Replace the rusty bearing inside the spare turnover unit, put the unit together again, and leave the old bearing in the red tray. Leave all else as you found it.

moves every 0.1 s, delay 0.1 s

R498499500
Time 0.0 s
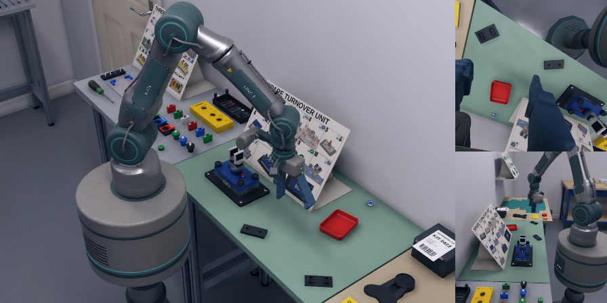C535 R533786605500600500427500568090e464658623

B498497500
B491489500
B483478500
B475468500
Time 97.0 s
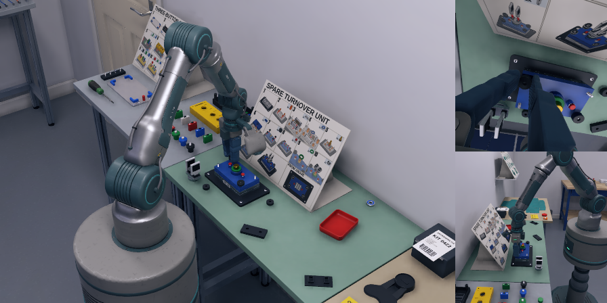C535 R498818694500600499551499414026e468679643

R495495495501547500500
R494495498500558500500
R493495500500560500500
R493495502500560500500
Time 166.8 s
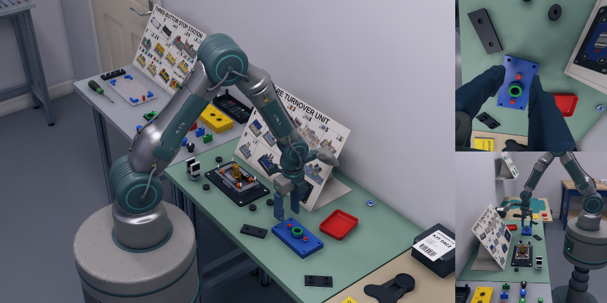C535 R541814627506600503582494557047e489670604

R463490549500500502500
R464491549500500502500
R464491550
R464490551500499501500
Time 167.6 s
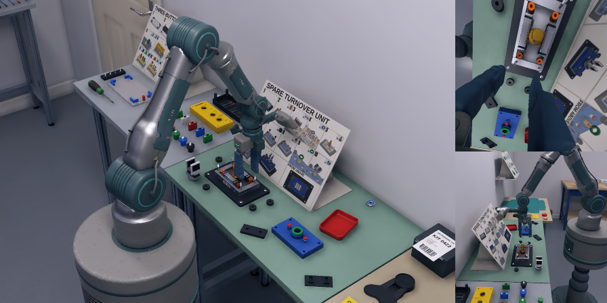C535 R511807670502600500582498557047e470668625

R471500540
R482501525
R493500509501500501500
hold
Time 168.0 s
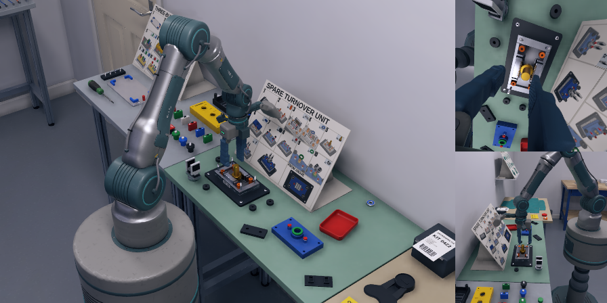C535 R502807681501600499582500557047e467670631

hold
hold
hold
R501499498
hold
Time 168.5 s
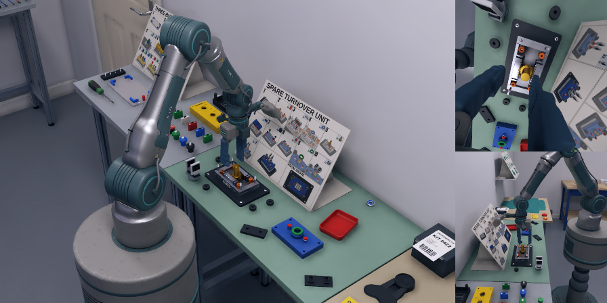C535 R503807681500600500582500557047e467670631

hold
hold
R500502498500500500483
R500506498
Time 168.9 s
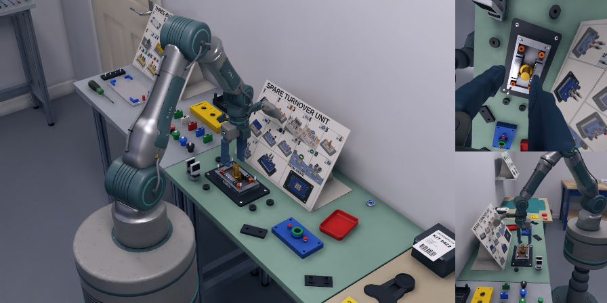C535 R503807681500600500582500557047e467670631

R499507498
R499509499
R499517499
R500525499
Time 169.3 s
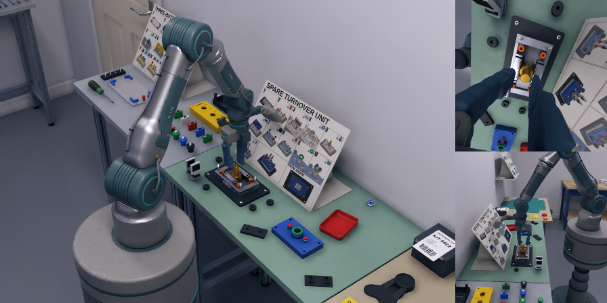C535 R503813681500600500582500557030e469673634

R500521499
R499512498
R498504498
hold
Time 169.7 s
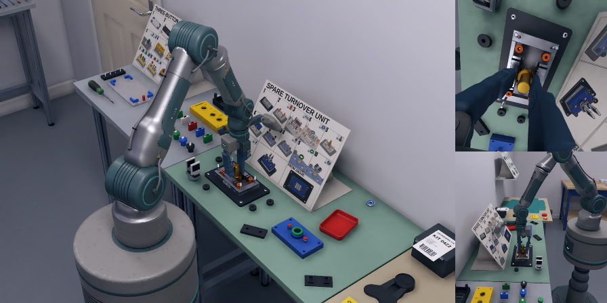C535 R503820680500600500582500557030e472676637

hold
hold
R500499499500500500470
hold
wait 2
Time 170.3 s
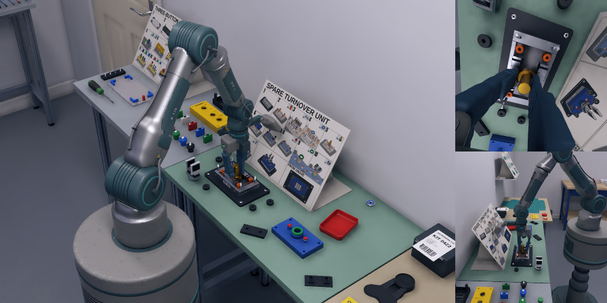C535 R503820680500600500582500557019e472676637

hold
hold
R500490500
R499475499
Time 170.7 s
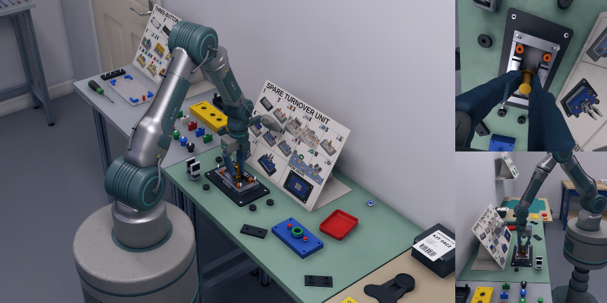C535 R503820680500600500582500557019e471676636

R498462498
R496458495
R488468485
R476489472
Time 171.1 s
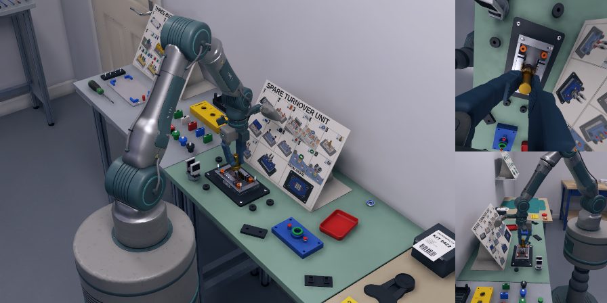C535 R502805679501600500582499557019e464667627

R469511463
R468526461
R473536467
R481544478
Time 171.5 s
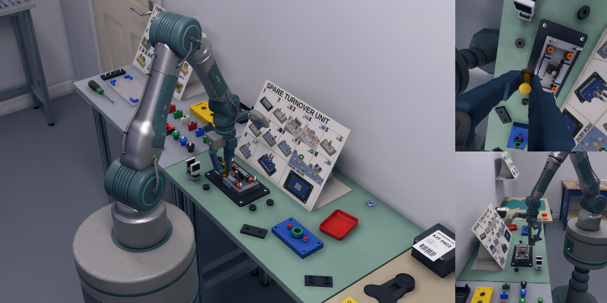C535 R489811664501600500582499557019e462665626

R490540488
R496527494
R498512497
hold
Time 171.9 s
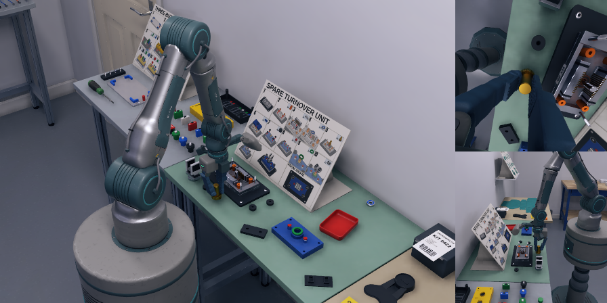C535 R485827660500600500582500557019e468672634

hold
hold
hold
R500499499500500500511
hold
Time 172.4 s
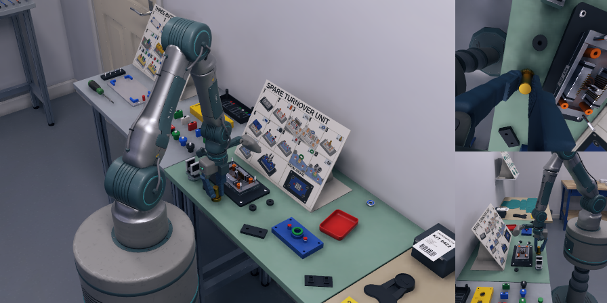C535 R485827660500600500582500557019e468673634

hold
hold
R500493500
R501481501
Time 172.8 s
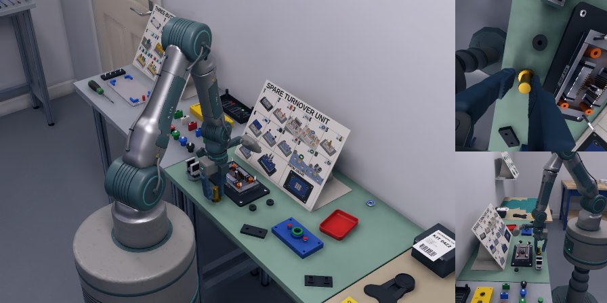C535 R485827660500600500582500557030e467672634

R504473502
R507473503
R515479509
R525486517
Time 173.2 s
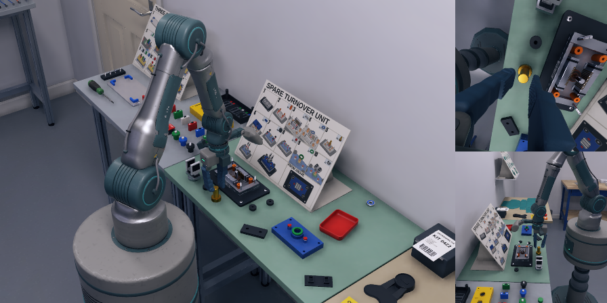C535 R488817661500600500582500557030e464666627

R531491521
R531493521
R523495515
hold
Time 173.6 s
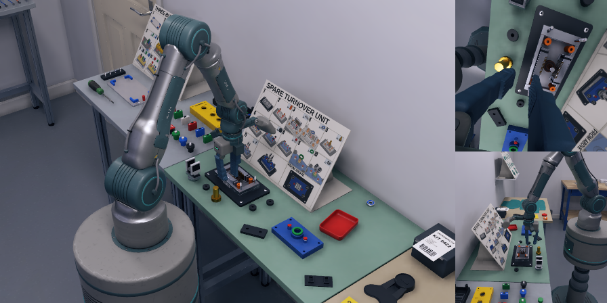C535 R500813670500600500582500557030e469669629

R501498500
hold
hold
hold
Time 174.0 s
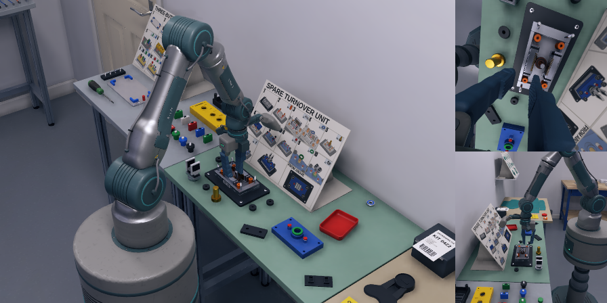C535 R502813671500600500582500557030e469669629

R500511500500501500495
R500523500
R500526500
R499522499
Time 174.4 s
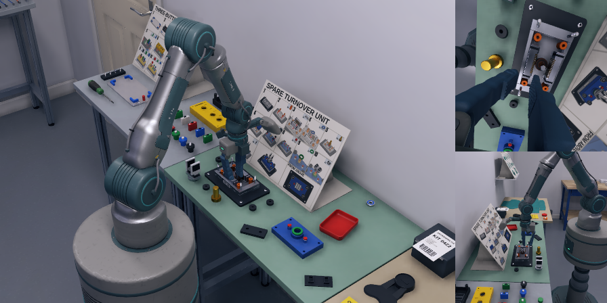C535 R502819671500600499583500556025e472674633

R498515498
R498508498
R499502499
hold
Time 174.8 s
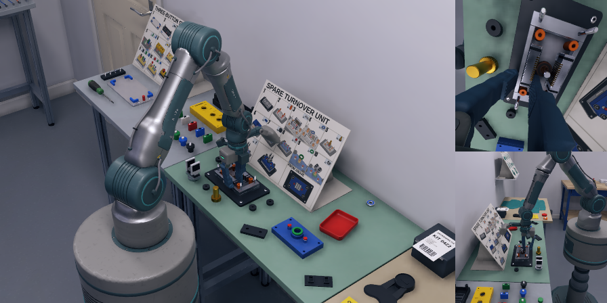C535 R501825671500600500583500556025e474677636

hold
R499499499500500500475
hold
hold
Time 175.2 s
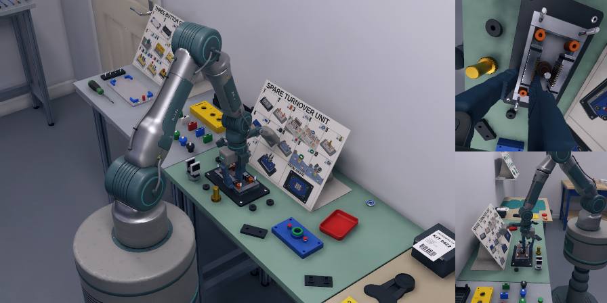C535 R501825671500600500583500556015e474677636

hold
hold
hold
R500492499
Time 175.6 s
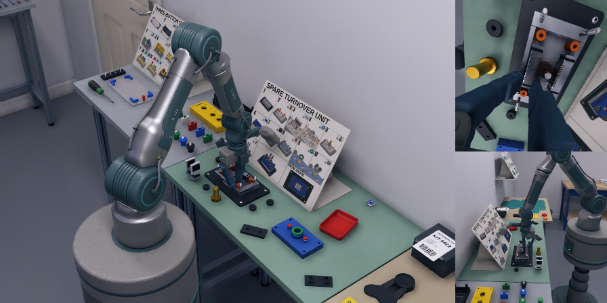C535 R501825671500600500583500556015e474677636

R500479499
R498467502501495500500
R493460507500488500500
R486464518500479500500
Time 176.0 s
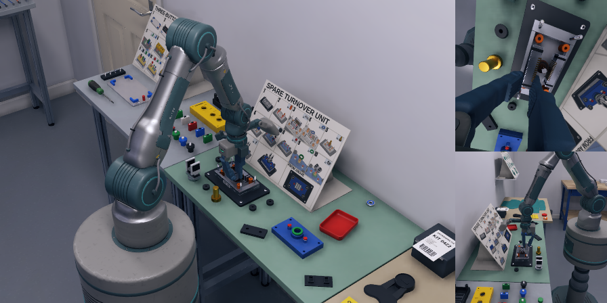C535 R500814672500600500577500563015e468670630

R477474531500471501500
R471484541500466501500
R468489545500465501500
R467493545501465501500
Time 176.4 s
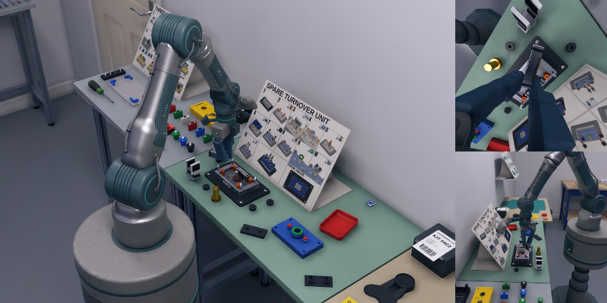C535 R489806689501600499540501592015e460669634

R468496544501465501500
R471502540501466501500
R476511533501469501500
R481525525501470501500
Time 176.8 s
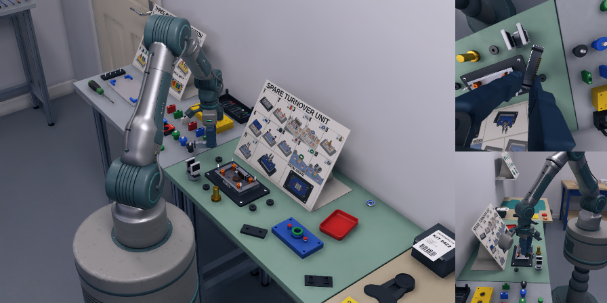C535 R477807706501600499490501600015e454674644

R485539520501468501500
R488545516501469501500
R491542512501475501500
R495531506501484501500
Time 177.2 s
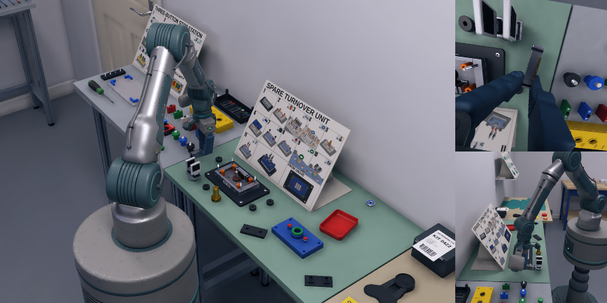C535 R471825714500600499449501586015e453687656

R498519501501493501500
R500508499501498500500
hold
R500499499
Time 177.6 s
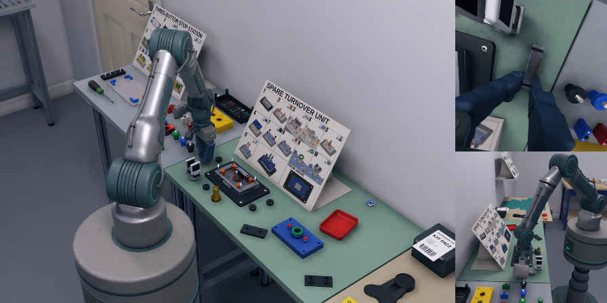C535 R471830715500600500443500582015e454690659

hold
hold
R500500499500500500516
hold
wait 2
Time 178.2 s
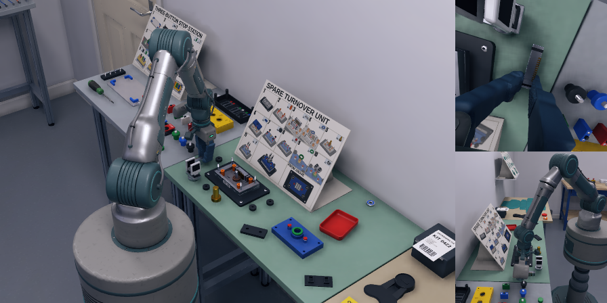C535 R471831715500600500443500582030e454691659

hold
hold
R500489498500500501500
R500474499
R505465492500501504500
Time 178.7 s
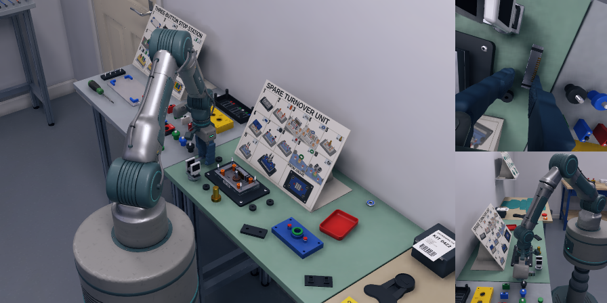C535 R471828715500600500443500582031e454688657

R513465480499502508500
R524470468498503512500
R530475460498503515500
R533482455498503516500
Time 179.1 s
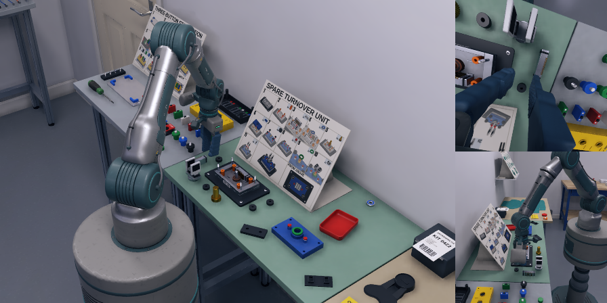C535 R478814706487599499446494584031e462679646

R535490453498504516500
R533498456498504516500
R529505460498504514500
R521506472498503510500
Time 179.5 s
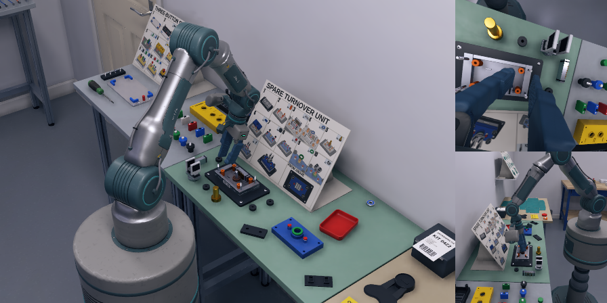C535 R492811687464593499453483587031e478680637

R509503486
hold
hold
R499499500500500500500
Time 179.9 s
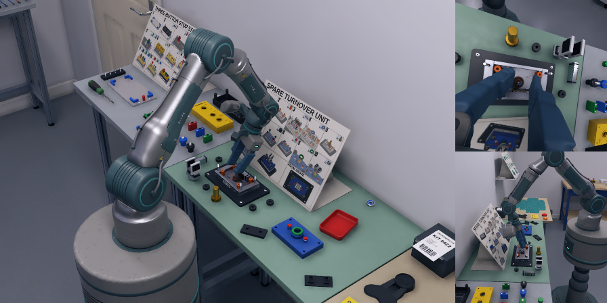C535 R496813682458591498456481588031e481682636

hold
hold
R499509499
R499518499
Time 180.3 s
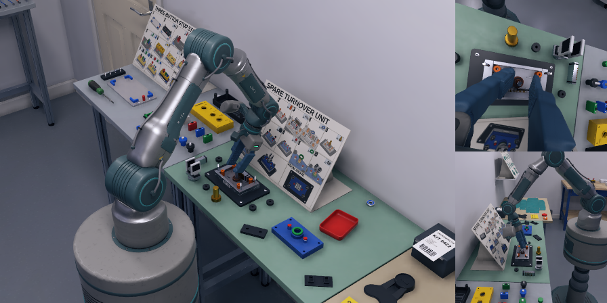C535 R496813682458591499456481588031e482683637

R499521499
R499518499
R499514498
R499510499
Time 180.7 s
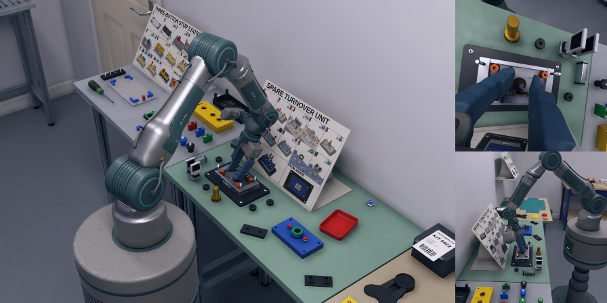C535 R496822682458591498456481588031e485688640

R500507499
R500504499
hold
R499501499
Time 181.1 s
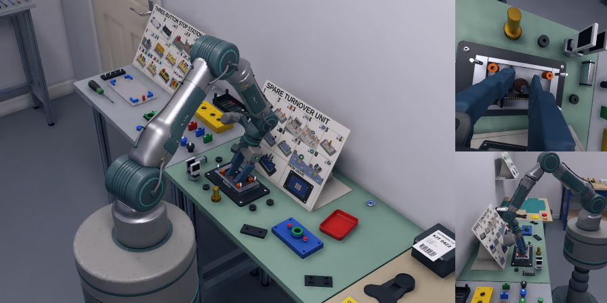C535 R496825682458591498456482588030e485689641

hold
hold
R499501499500500500470
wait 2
R499500501501500500500
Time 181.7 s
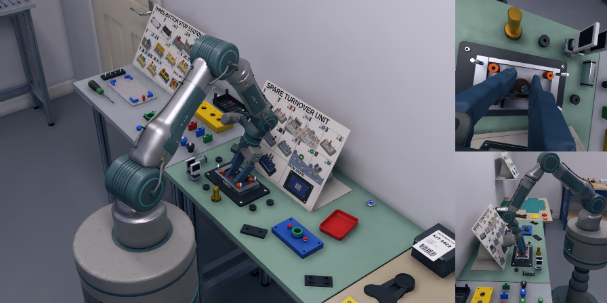C535 R496825681458591498456482588026e486690641

R498500501
hold
R499500501
R499501500
R499495499
R499484499
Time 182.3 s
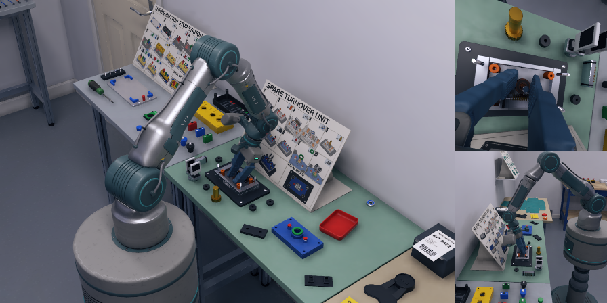C535 R496825681458591498456482588025e486689640

R499467499500502500500
R500452499500504500500
R507451496500512500500
R519461489500523500500
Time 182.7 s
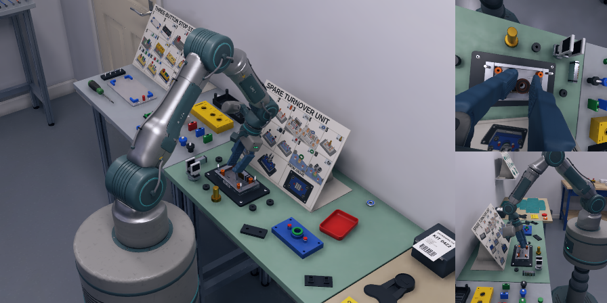C535 R497808681459591502464482592025e480678632

R532470481500527501500
R542474475500523500500
R545475472500518500500
R545475471500514500500
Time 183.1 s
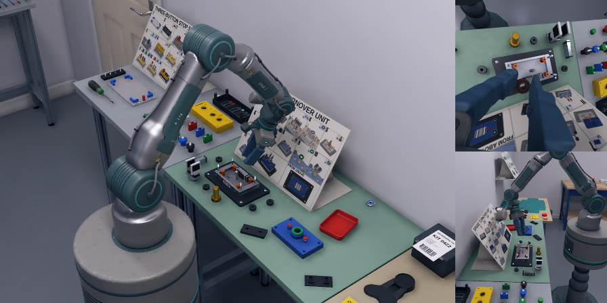C535 R514796671461591517498481598025e483672619

R545475471499512499500
R545475470499511499500
R546475471500510500500
R546476471500509500500
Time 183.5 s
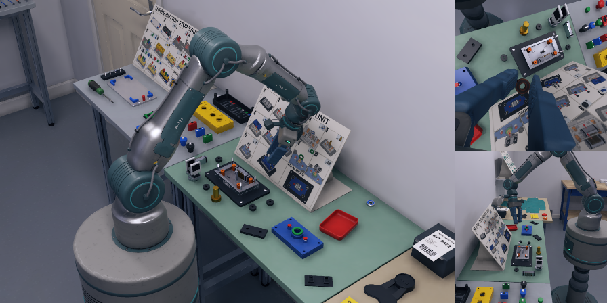C535 R534786658465591523515481597025e488671608

R546481470499508500500
R547487469499508499500
R549494469500508499500
R549500469500507500500
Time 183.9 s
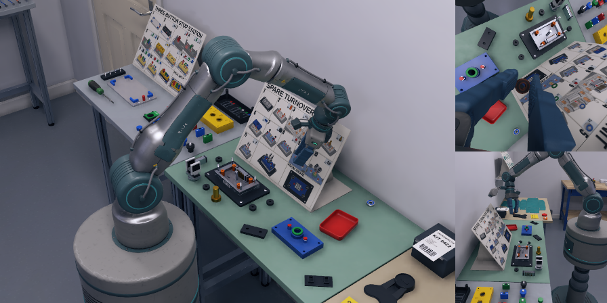C535 R555780645468591527527481594025e497675601

R547509470500507500500
R544519471500507499500
R535530476500507499500
R524540484499506499500
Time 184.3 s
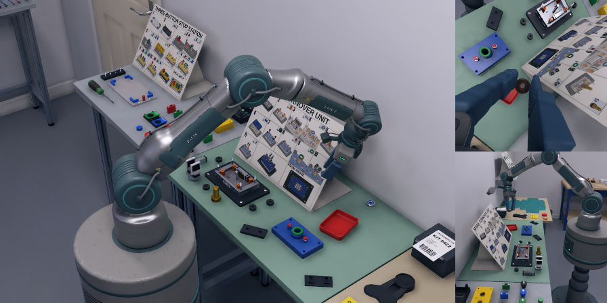C535 R574788632470590531537481591025e510687596

R514549491499506499500
R509555495500506498500
R506555496500505498500
R505550496500505499500
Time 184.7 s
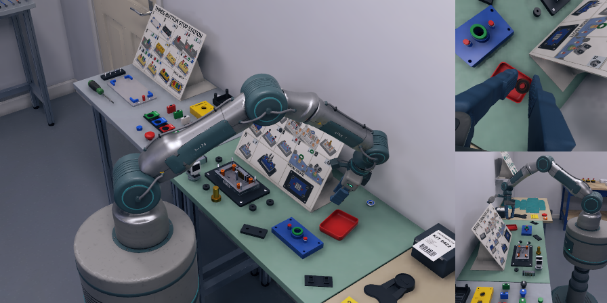C535 R580810629473591532544482588025e518699595

R503536498
R500516499500502499500
hold
R498498500
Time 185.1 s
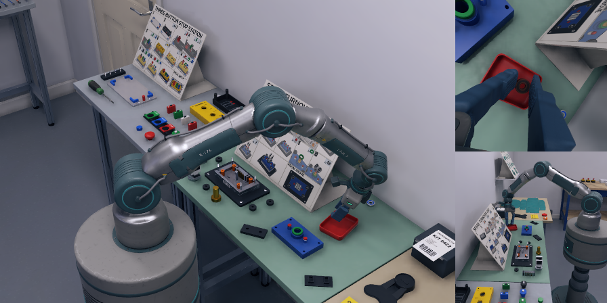C535 R581820628475591534547481586025e521705594

hold
R500501498
R500503492
R499505491
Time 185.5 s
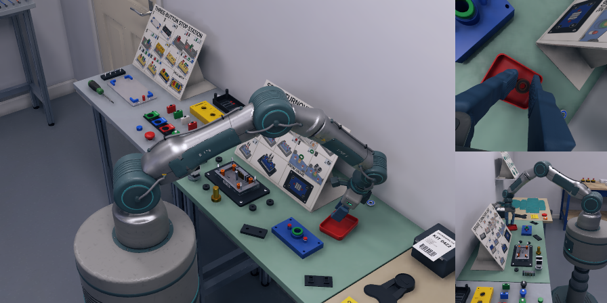C535 R581821627475591533547481586025e522706594

R499506494
R499509499
R499512500
R498512500
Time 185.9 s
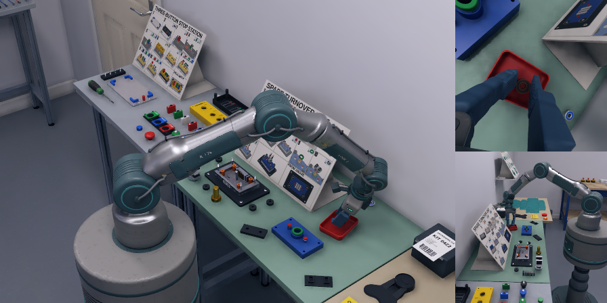C535 R581826626474591533547481586025e523708593

R498509500
R498504500
hold
hold
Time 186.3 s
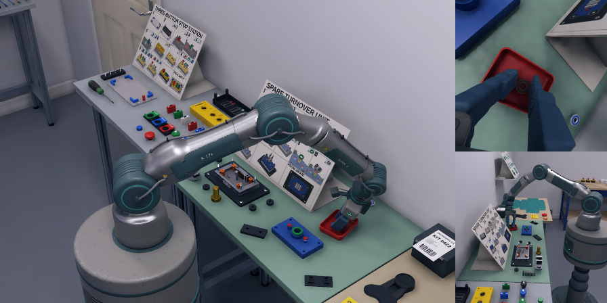C535 R581829626475591533547481586025e524710593

R499499500
hold
R499499500500500500510
R498498499500500500504
R498498499
